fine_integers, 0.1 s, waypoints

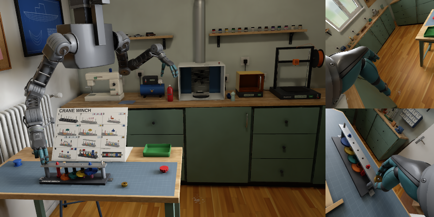R 269 -565 102, 0 0 -100, 88 -48 0, 20, tips 15 30 124, 24 64 125, 6 64 125, -10 43 56. L 303 439 354, 0 0 -100, -100 0 0, 96, tips 15 12 123, 21 -106 124, 4 -106 125, -13 -107 122. Base. Camera 1409 -1138 660, -57 77 -28, 81 58 -5
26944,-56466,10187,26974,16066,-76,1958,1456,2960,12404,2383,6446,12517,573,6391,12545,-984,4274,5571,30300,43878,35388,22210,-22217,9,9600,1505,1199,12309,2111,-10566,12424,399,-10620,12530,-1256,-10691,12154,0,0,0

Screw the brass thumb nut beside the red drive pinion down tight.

27071,-56362,10248,26907,16134,-134,430,1710,4646,11894,2227,5586,12257,625,5522,12194,-981,4253,5599,30283,43884,35321,22204,-22214,9,9600,1504,1198,12309,2111,-10565,12424,399,-10619,12530,-1257,-10691,12154,51,42,1
